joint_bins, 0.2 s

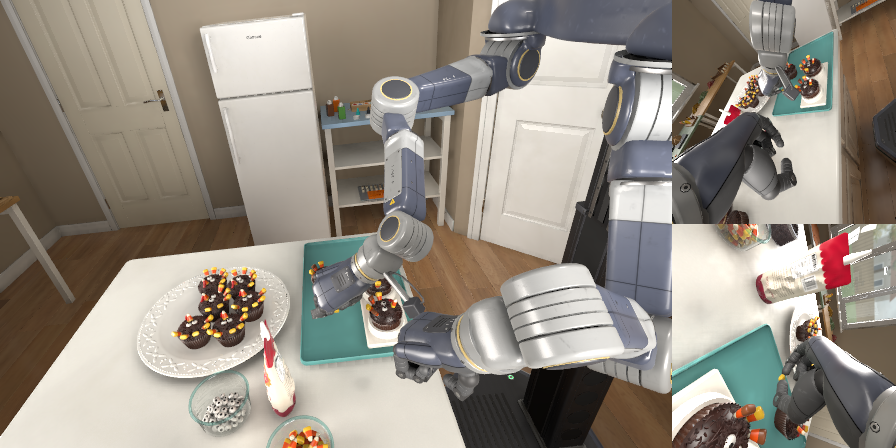R joints -25 81 -116 53 52 -75 66, 522 118 58, 13 -49 -86, 94 32 -5, 2, tips 18 33 107, 18 57 108, 7 44 69, -10 41 61, -21 40 55. L joints 65 32 -28 99 59 -115 -63, 391 354 147, 1 0 -100, -58 81 0, 9, tips 18 -30 106, 18 -65 108, 7 -43 74, -10 -40 66, -22 -39 59. Torso joints 719. Base. Camera 495 651 575, 1 -86 -52, -99 5 -10

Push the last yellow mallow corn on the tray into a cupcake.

149 146 133 177 119 133 162 1 128 128 128 128 128 128 128 128 128 128 128 128 128 128 128 128 129 128 128 129 127 129 25 128 128 128 128 128 128 128 128 128 128 128 128 128 128 128 127 128 128 128
